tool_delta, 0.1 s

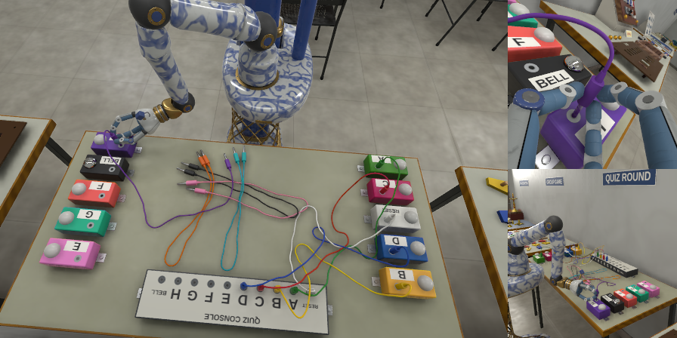R -433 754 540, -86 18 -48, -48 3 88, 13, tips 0 -18 146, 11 8 143, -10 8 144. Base. Camera 844, 3 87 49, 100 -3 0

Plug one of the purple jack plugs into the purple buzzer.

R497500501500500500487t500515493i486491491m514490490 B500500500
